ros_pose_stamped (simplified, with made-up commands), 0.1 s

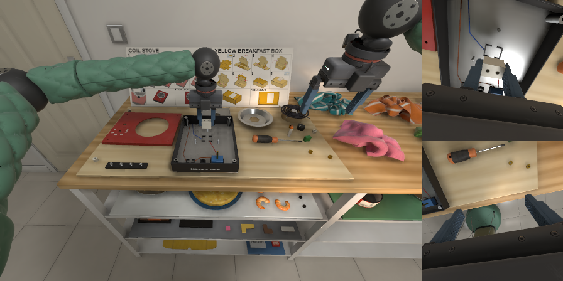R 536 -298 250, 14 0 -99, 0 -100 0, 110. L 669 26 110, 0 0 -100, 0 -100 0, 35. Base. Camera 146 -1 476, 75 1 -66, 2 -100 0
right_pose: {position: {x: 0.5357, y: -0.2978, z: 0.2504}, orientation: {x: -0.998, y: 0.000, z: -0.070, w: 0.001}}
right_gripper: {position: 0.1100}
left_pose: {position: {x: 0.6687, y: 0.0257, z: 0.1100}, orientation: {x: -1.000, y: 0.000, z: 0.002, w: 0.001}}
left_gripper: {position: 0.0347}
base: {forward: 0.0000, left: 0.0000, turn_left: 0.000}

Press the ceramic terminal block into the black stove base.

right_pose: {position: {x: 0.5357, y: -0.2979, z: 0.2504}, orientation: {x: -0.998, y: 0.000, z: -0.070, w: 0.001}}
left_pose: {position: {x: 0.6677, y: 0.0256, z: 0.0996}, orientation: {x: -1.000, y: 0.000, z: 0.002, w: 0.002}}
left_gripper: {position: 0.0003}
